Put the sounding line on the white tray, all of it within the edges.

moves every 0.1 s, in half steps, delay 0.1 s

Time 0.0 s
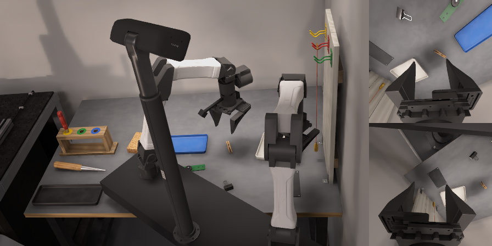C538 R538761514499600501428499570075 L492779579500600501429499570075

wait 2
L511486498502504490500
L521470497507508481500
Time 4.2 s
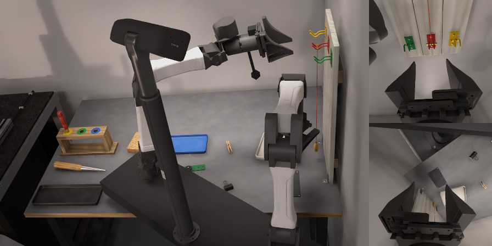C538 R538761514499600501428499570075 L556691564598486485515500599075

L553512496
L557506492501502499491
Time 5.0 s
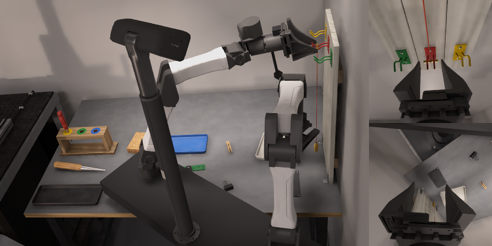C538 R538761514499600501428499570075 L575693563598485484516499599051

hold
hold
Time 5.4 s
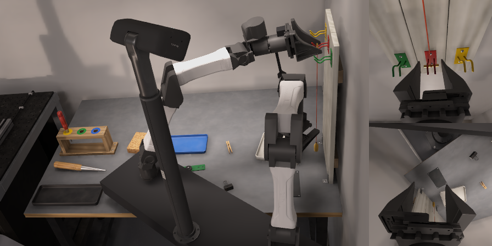C538 R538761514499600501428499570075 L577694562598485484516499599051

hold
hold
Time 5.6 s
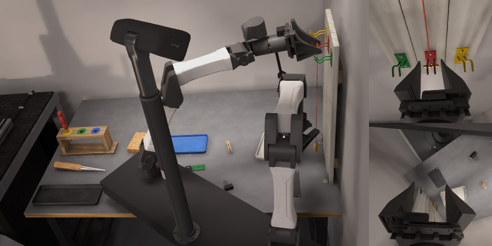C538 R538761514499600501428499570075 L577694562598485484516500599038

L507508499500500503491
hold
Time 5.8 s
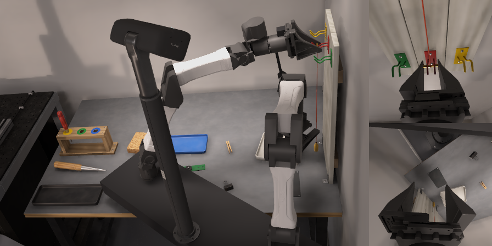C538 R538761514499600501428499570075 L577694562598485485516500599034

hold
hold
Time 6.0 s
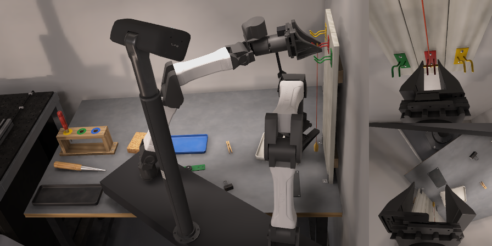C538 R538761514499600501428499570075 L577694562598486484516500599034

hold
hold
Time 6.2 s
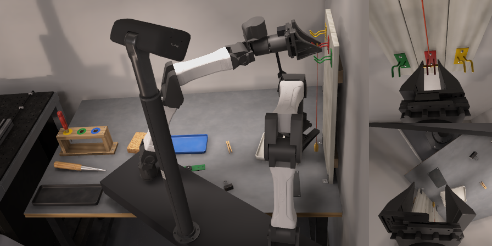C538 R538761514499600501428499570075 L577694562598486484516500599034

hold
hold
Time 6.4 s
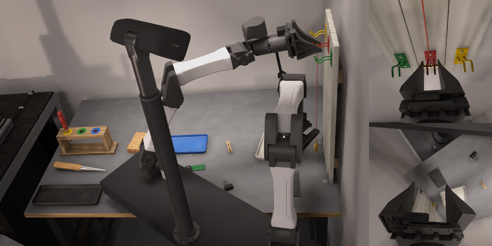C538 R538761514499600501428499570075 L577694562598486484516500599034

hold
hold
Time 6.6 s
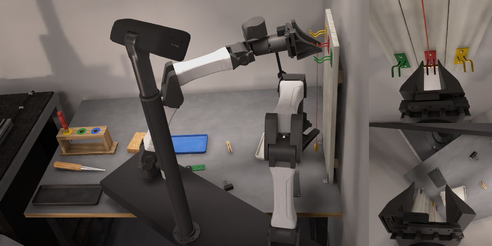C538 R538761514499600501428499570075 L577694562598486484516500599034

hold
hold
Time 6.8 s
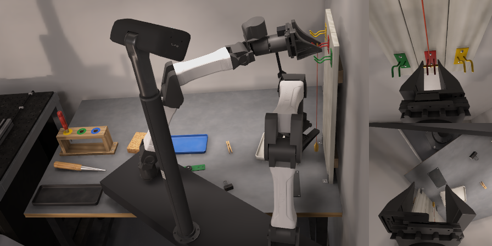C538 R538761514499600501428499570075 L577694562598486484516500599034

hold
hold
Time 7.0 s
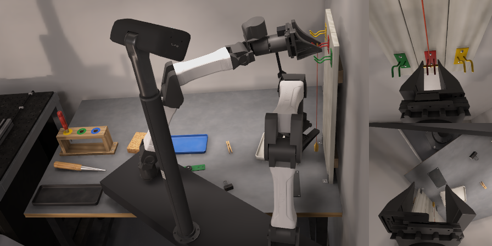C538 R538761514499600501428499570075 L577694562598486484516500599034

L504490499
L504474499
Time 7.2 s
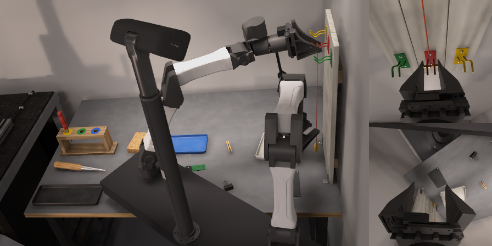C538 R538761514499600501428499570075 L577694562598486485516500599034

L499468499
L492472500
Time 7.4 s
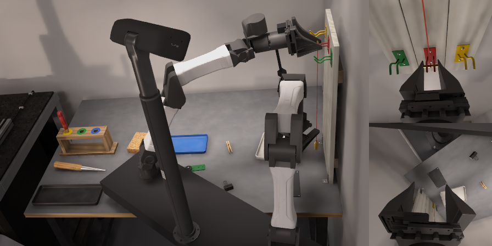C538 R538761514499600501428499570075 L577691563598486485516500599034

L479482500
L469490501
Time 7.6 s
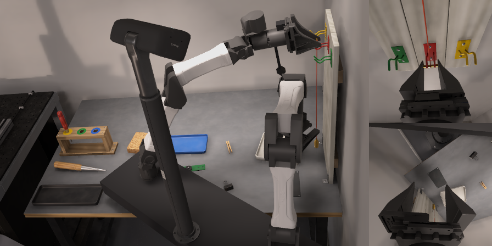C538 R538761514499600501428499570075 L576689563598487485515500599034

L454490503
L447480510
